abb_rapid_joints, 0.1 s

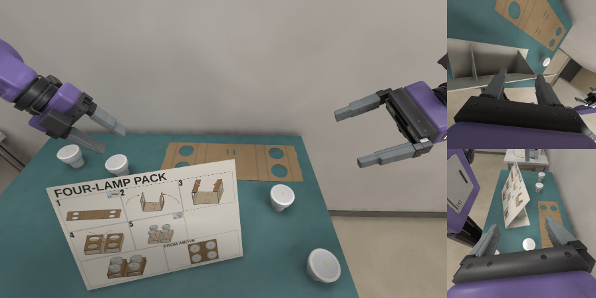R joints 143 85 61 112 125 94 -99, 402 -234 386, 1 85 -53, 97 11 20, 94. L joints 147 75 54 109 104 98 20, 444 260 330, 9 -54 -84, 25 -80 54, 60. Torso joints 785. Base. Camera 130 1 641, 68 1 -73, 2 -100 0
T_ROB_R: MoveAbsJ [143.2,85.2,60.8,112.1,124.6,93.6,-98.7], vmax, fine, tool0;
T_ROB_R: g_MoveTo 94.0;
T_ROB_L: MoveAbsJ [147.5,74.8,53.5,109.3,103.7,97.9,19.6], vmax, fine, tool0;
T_ROB_L: g_MoveTo 60.0;
Set_torso [785.4];
Set_base [0.0,0.0,0.0];

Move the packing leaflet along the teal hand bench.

T_ROB_L: MoveAbsJ [147.4,68.8,52.5,106.1,106.2,103.2,39.8], vmax, fine, tool0;
Set_base [0.2,0.0,0.0];
